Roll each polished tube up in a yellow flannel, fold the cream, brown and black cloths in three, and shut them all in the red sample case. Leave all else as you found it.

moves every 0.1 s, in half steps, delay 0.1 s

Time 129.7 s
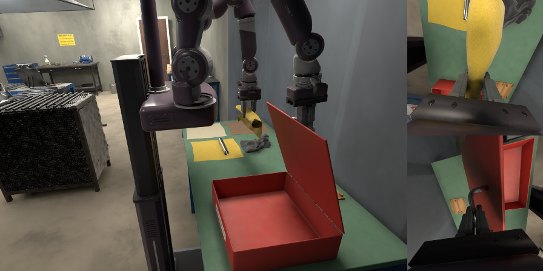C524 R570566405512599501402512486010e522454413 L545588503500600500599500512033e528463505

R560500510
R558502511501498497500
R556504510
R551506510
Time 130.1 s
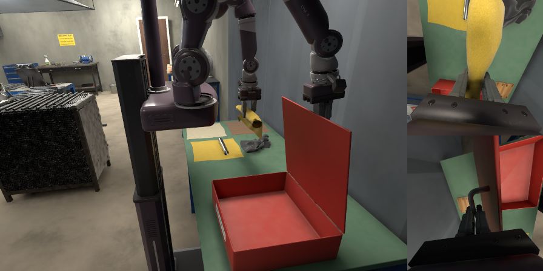C524 R583564407513599502402513486010e528457413 L545588503500600500599500512033e528463505

R547508509
R542508509500498500500
R540510508499498503500
R537510507500498504500
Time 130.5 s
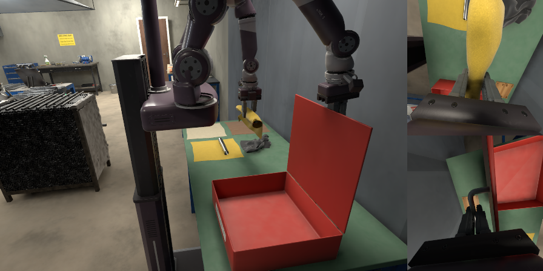C524 R594565409513599502402513486010e535461414 L545588503500600500599500512033e528463505

R533510506
R526508507501498502500
R519508505
hold
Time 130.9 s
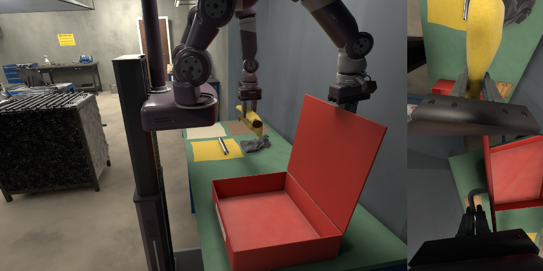C524 R601567410510599501401510486010e541466414 L545588503500600500599500512033e528463505

R499502503500498500500
hold
hold
R497500503500498500512
R499500503
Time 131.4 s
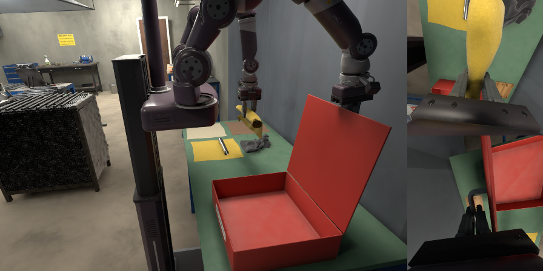C524 R603567410510599501401510486010e543467415 L545588503500600500599500512033e527463505

hold
R498498501500500500500
hold
hold
R496480500
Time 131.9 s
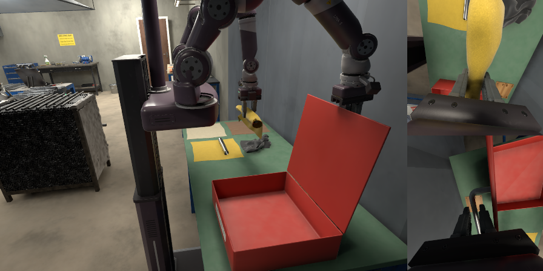C524 R603568410510600501402510486022e543468415 L545588503500600500599500512033e527463505

R494460500
R494450500
R492450501
R492446501499500498500
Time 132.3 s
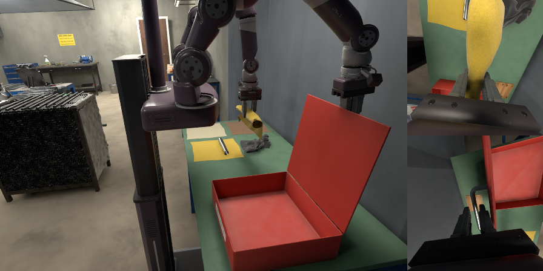C524 R603561410510599501402510486022e540464415 L545588503500600500599500512033e527463505

R494442500500500496500
R494438500502502495500
R490442497
R474456489
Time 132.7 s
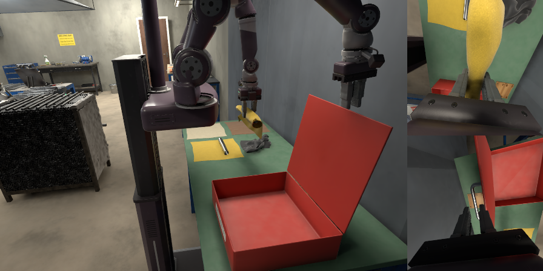C524 R602550410513599502402513486022e534458415 L545588503500600500599500512033e528463505

R460472480500500504500
R451478474499500507500
R448480473499500507500
R448480473499500507500
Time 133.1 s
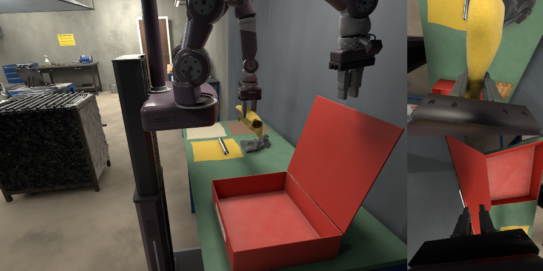C524 R595543406511599502402511487022e528454414 L545588503500600500599500512033e528463505

R448482471499500507500
R452492461
R454504449500500504500
R455508442499500507500
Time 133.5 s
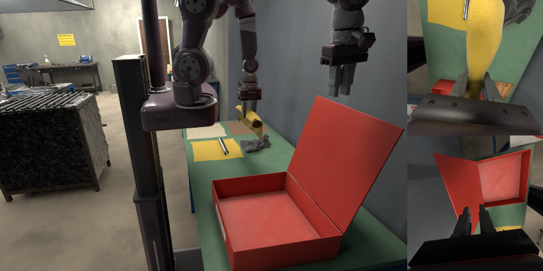C524 R585540400508600501401508487022e521450412 L545588503500600500599500512033e528463505

R457508442
R457508442500500504500
R457508442500500504500
R455508442498500505500
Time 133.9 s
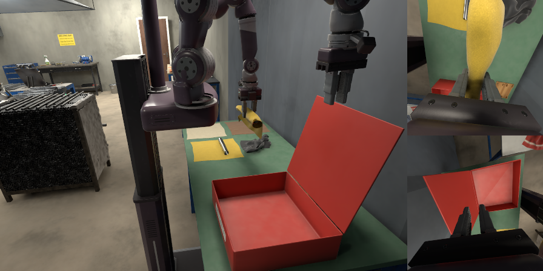C524 R576542387504600501401504487022e518450408 L545588503500600500599500512033e528463505

R455508442
R455508442497500503500
R457510442498500505500
R457522442
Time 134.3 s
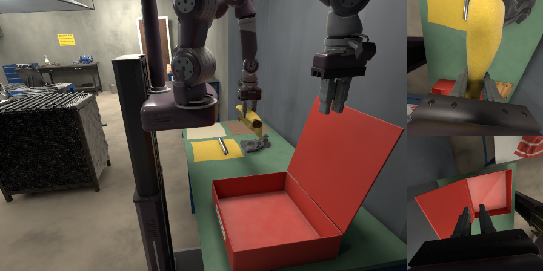C524 R568544375502600501401502487022e515450404 L545588503500600500599500512033e528463505

R459532441
R458538439
R458538437
R457538440
